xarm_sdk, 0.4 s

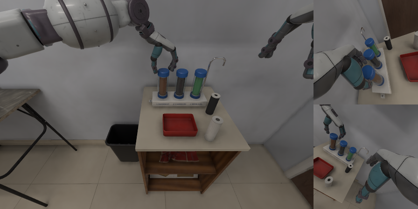R 575 -388 336, 0 0 -100, 100 0 0, 119, tips 21 -14 152, 30 130 154, 6 130 155. L 825 -76 210, 1 0 -100, -33 94 0, 66, tips 21 -15 153, 30 -101 154, 5 -101 154. Base. Camera 261 -5 461, 76 -5 -65, -6 -100 0
right.set_servo_cartesian([574.7, -387.8, 335.6, 180.0, 0.0, 90.0])
right.set_gripper_position(850)
right.move_thumb(21.3, -13.6, 151.9)
right.move_index(30.0, 129.6, 153.6)
right.move_middle(5.7, 130.2, 154.5)
left.set_servo_cartesian([824.8, -76.0, 209.7, 179.9, 0.6, -160.8])
left.set_gripper_position(469)
left.move_thumb(21.0, -15.0, 152.9)
left.move_index(30.0, -101.1, 154.4)
left.move_middle(5.4, -101.0, 154.3)
base.move(0.0, 0.0, 0.0)

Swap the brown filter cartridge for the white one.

right.set_servo_cartesian([575.1, -388.1, 335.4, 180.0, 0.0, 90.0])
left.set_servo_cartesian([824.6, -75.9, 208.0, 180.0, -0.3, -202.7])
left.move_thumb(21.1, -15.0, 152.9)
base.move(0.0, -0.1, 0.0)
